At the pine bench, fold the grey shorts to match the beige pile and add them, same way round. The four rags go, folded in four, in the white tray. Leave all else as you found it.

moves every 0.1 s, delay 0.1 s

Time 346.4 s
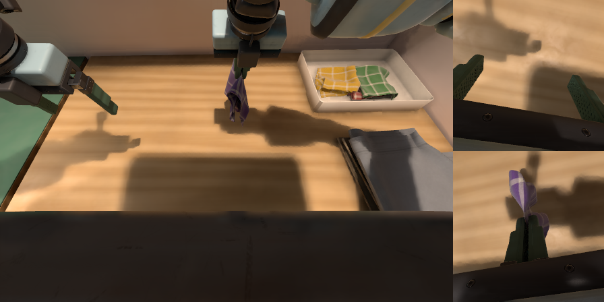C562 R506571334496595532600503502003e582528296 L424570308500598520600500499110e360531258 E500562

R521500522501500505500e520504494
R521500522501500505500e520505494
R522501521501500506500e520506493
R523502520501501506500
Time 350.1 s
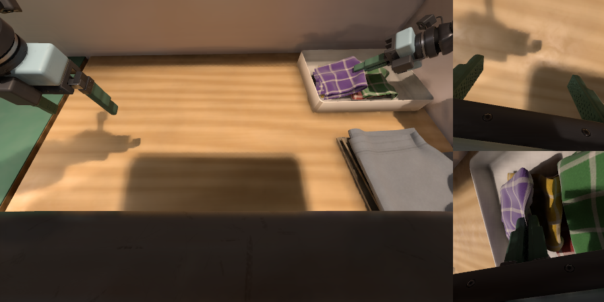C562 R596596367447577536583556501003e621554270 L424570308500598520600500499110e360531258 E500562

R502508500
R502508500501500500510
R502504500
R502501500500500500516
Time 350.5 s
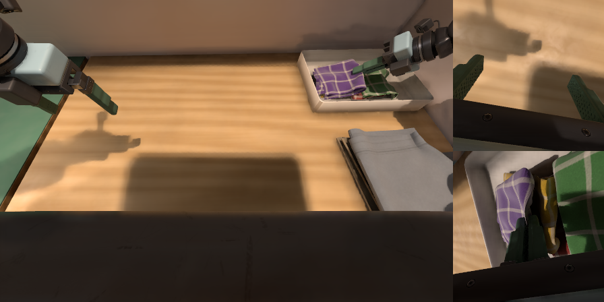C562 R597598367447577536583556501009e621555270 L424570308500598520600500499110e360531258 E500562

hold
hold
hold
R504494499500500498500
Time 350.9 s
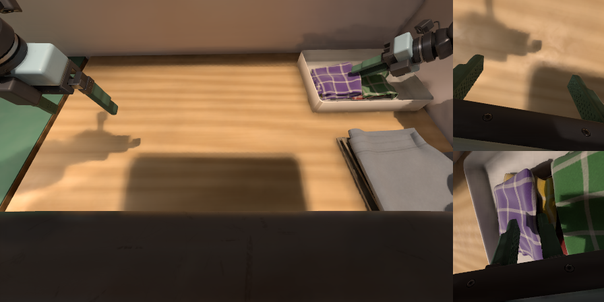C562 R597598367447577536583556501025e621555270 L424570308500598520600500499110e360531258 E500562

R513485496500500495500
R519477493500500492503
R518474491500500491500
R512474489500500489507e510481489
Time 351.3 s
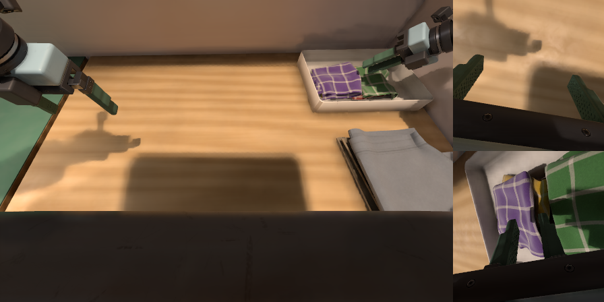C562 R603591365454581537587549501028e623552269 L424570308500598520600500499110e359531258 E500562

R506474486500500488500
R499474483500500488507
R493477481500500488500
R489479480500500489506
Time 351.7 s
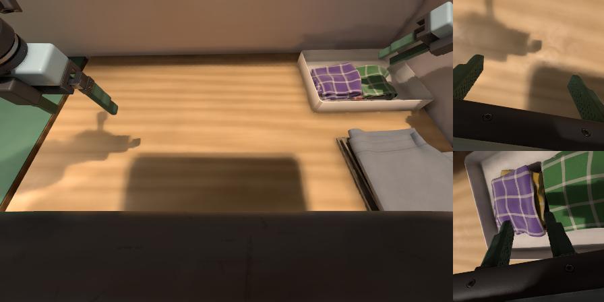C562 R605580359468587537594533501041e628545264 L424570308500598520600500499110e360531258 E500562

R486482479499500490500
R483484480499500491504
R481486480500500492500
R478489481500500492504
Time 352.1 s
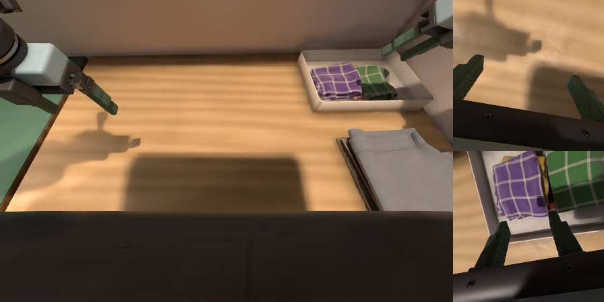C562 R597572349483591537598518501051e631540258 L424570308500598520600500499110e360531258 E500562

R477491481500500493500
R482493486500500495500
R492496493
hold
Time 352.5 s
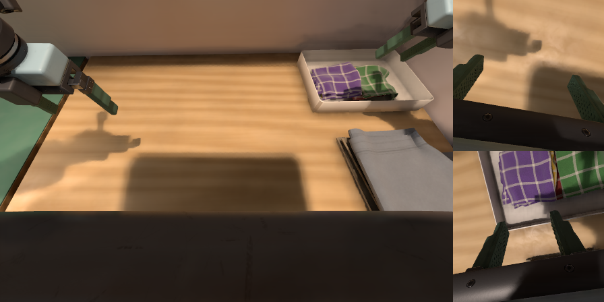C562 R590568344491592538600510501055e631539258 L424570308500598520600500499110e360531258 E500562

R500501500499499500500
hold
hold
R514502505500500497487
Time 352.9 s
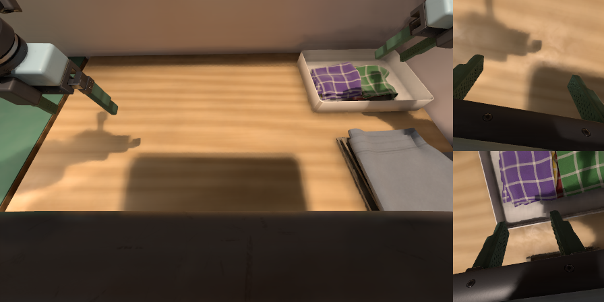C562 R590569344490592537600510501055e631539258 L424570308500598520600500499110e360531258 E500562

R528506509499500493472e500497500
R534509510499501491500
R533510511499501491475
R532513511499500491500
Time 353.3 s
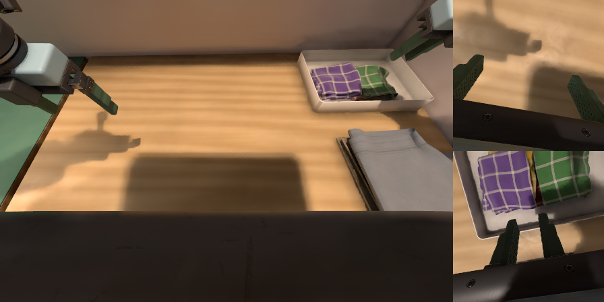C562 R601571347500593536600500501020e631538258 L424570308500598520600500499110e359531258 E500562

R530515511499500491487
R529518512499500491500
R527520512499500491500
R524523512500500492500
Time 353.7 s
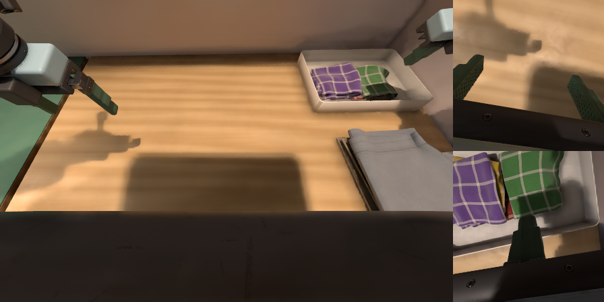C562 R615580353513593534599485502000e629541261 L424570308500598520600500499110e359531258 E500562

R521525511500501493500
R518528511499501494500e495505508
R514527510499500495500
R507523506500500497500
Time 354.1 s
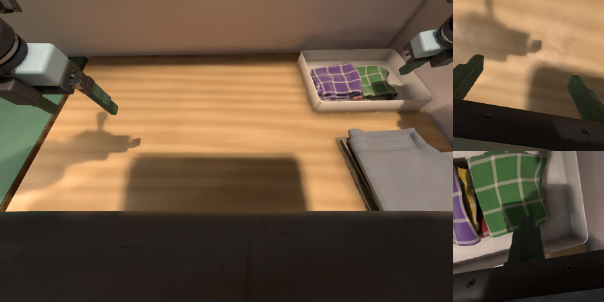C562 R623590357521592532597477501000e628543263 L424570308500598520600500499110e359531258 E500562

R500519503
R497515502
R496515501
R495515501
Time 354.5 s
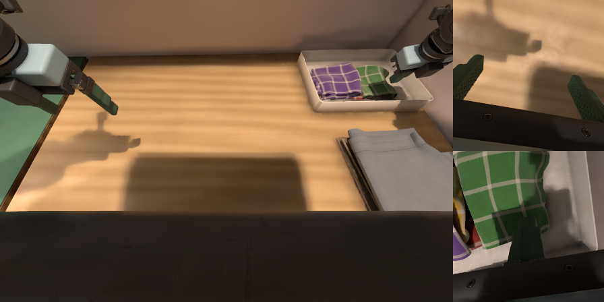C562 R623598358523592533597476501000e627546265 L424570308500598520600500499110e359531258 E500562

R494515500
R494515500
R494514500
R496509500
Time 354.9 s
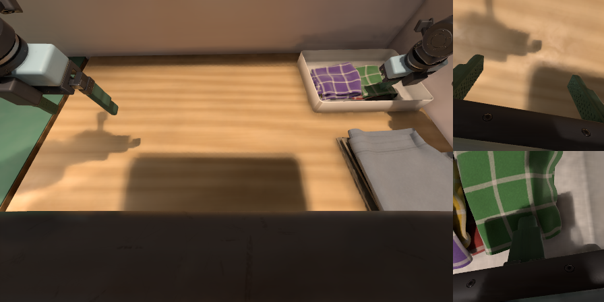C562 R621604358522592533597476501000e626548265 L424570308500598520600500499110e359531258 E500562

hold
hold
R499488499
R498476498500500500510
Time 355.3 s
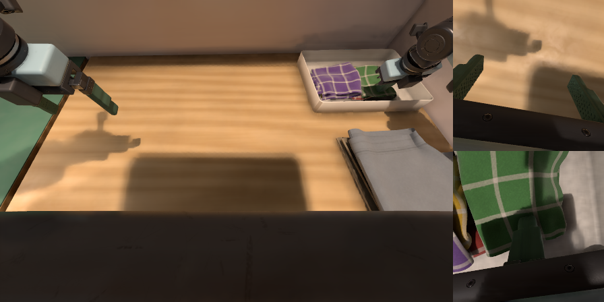C562 R620605358523592533597476501000e626549265 L424570308500598520600500499110e359531258 E500562

R496470496500500500509e503487497
R494472495500500500520 Le500497499
R490474494500500501500
R486477493499500502513
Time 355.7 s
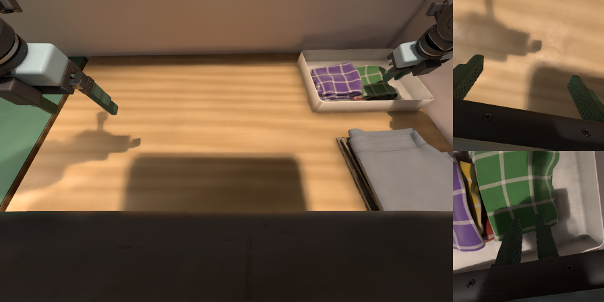C562 R617592356522592533597476501020e627544264 L424570308500598520600500499110e359531258 E500562

R483479492
R480480491500500501511
R479481491500500501500
R479483490500500501511
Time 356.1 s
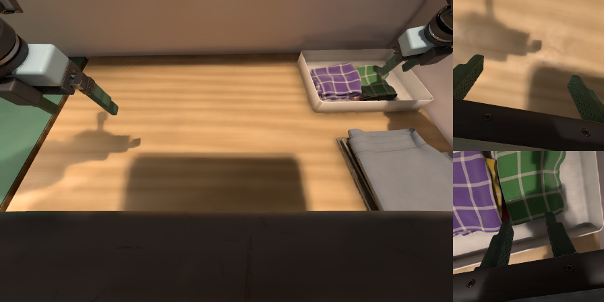C562 R610584353521592533598478501042e628542264 L424570308500598520600500499110e360531258 E500562

R478484490500500502500
R478484491499500502518
R477484491499500502500
R476486490500500503524
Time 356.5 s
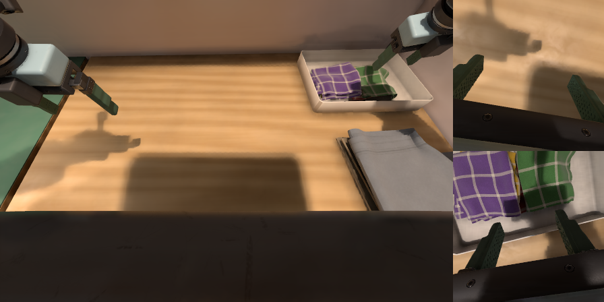C562 R600577349518593533598480501071e627540264 L424570308500598520600500499110e359531258 E500562

R476487490500500504500
R476487490500500504525e499493501
R475488490499500504500
R476490490499500503500
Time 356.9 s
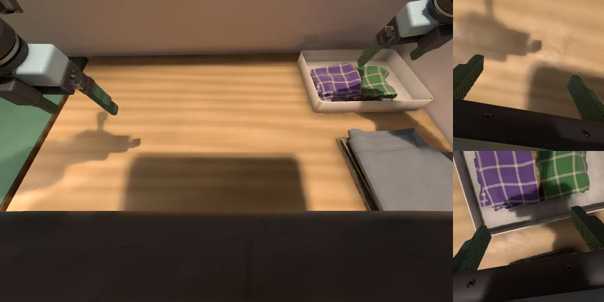C562 R589570344513594533599486501110e626537266 L424570308500598520600500499110e359531258 E500562

R485494494500500502500
hold
hold
hold
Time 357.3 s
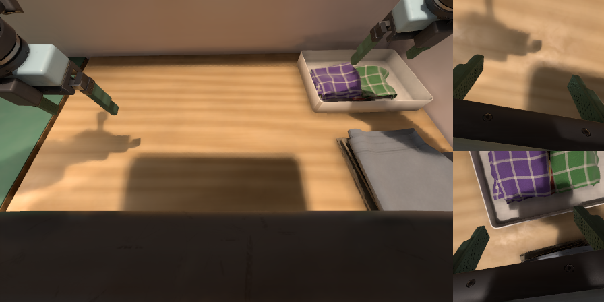C562 R585569343511594533599488501110e625536266 L424570308500598520600500499110e359531258 E500562

hold
hold
R486499490498500501500
R472497479497500502500
R466496475497500503500
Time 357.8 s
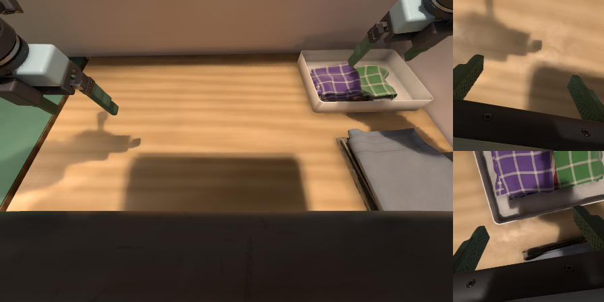C562 R579568338510595531599489501110e625536267 L424570308500598520600500499110e359531258 E500562

R467496476497501503500
R467497476497501503500e494494508
R467497476497500502500
R467496476497500503500
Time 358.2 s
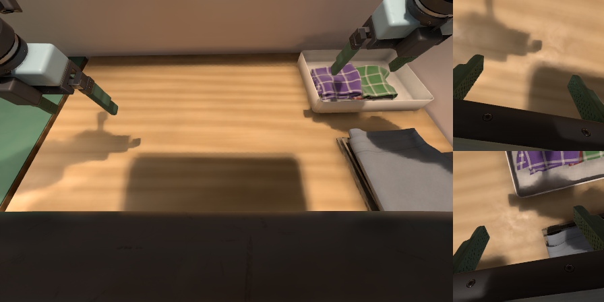C562 R565566328506596527600493500110e622534270 L424570308500598520600500499110e359531258 E500562

R467495476497500503500
R468496476496501503500
R467497476496501503500
R467496476497500503500
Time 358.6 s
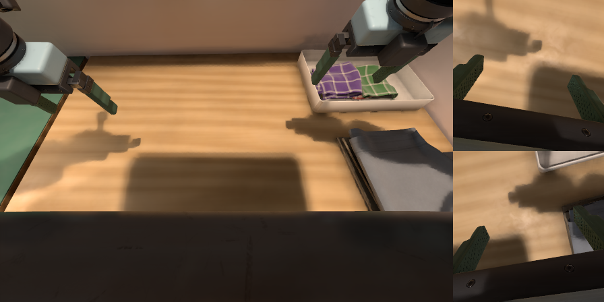C562 R552565319503597523600497499110e619533274 L424570308500598520600500499110e359530258 E500562

R470496478497500502500
R481498486
R493500496499500501500
hold
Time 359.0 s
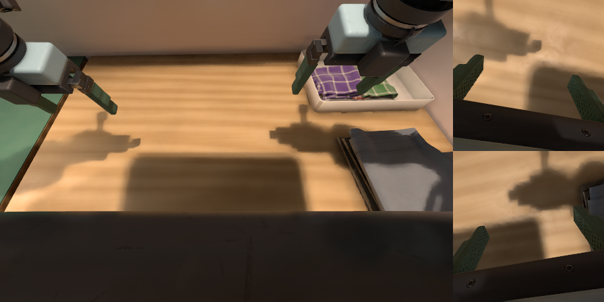C562 R542563311501598520600500499110e613531280 L424570308500598520600500499110e360531258 E500562

hold
hold
hold
hold
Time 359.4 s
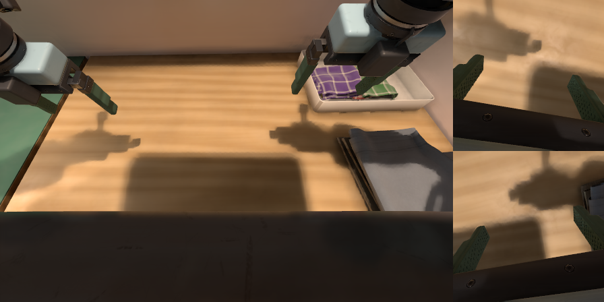C562 R542563312500598520600500499110e613531279 L424570308500598520600500499110e360531258 E500562

hold
hold
hold
hold
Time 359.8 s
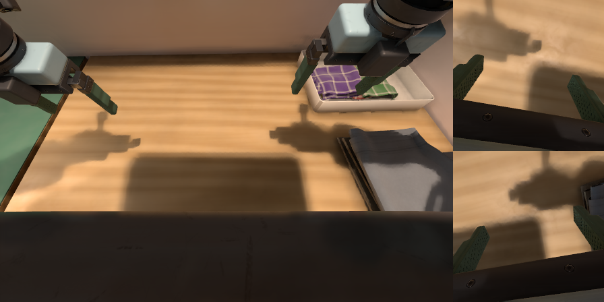C562 R542563312500598520600500499110e613531279 L424570308500598520600500499110e359531258 E500562

hold
hold
hold
hold
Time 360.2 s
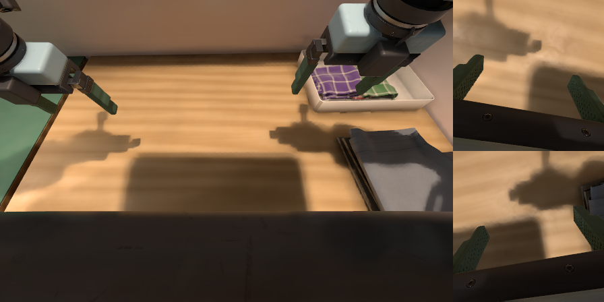C562 R542563312500598520600500499110e613531279 L424570308500598520600500499110e359531258 E500562

done
